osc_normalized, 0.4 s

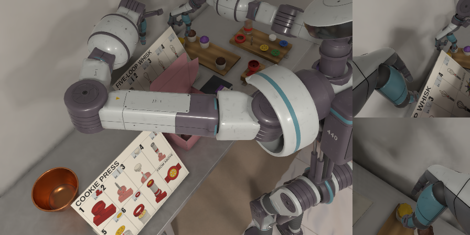R 921 71 921, -11 17 -98, 81 58 1, 38, tips 21 18 153, 21 98 154, 8 54 92. L 716 323 1162, -1 0 -100, -99 16 1, 14, tips 22 -33 153, 23 -82 154, 9 -54 93. Base. Camera -413 601 2159, 56 -18 -81, -44 -89 -10

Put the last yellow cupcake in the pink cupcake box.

[0.023, 0.004, -0.319, 0.000, 0.000, 0.000, 0.24, 0.000, -0.033, 0.000, 0.000, 0.035, 0.000, 0.000, 0.000, 0.000, 0.000, 0.000, 0.000, 0.000, 0.000, 0.000, 0.75, 0.000, 0.000, 0.000, 0.000, 0.000, 0.000, 0.000, 0.000, 0.000, 0.000, 0.000, 0.000]
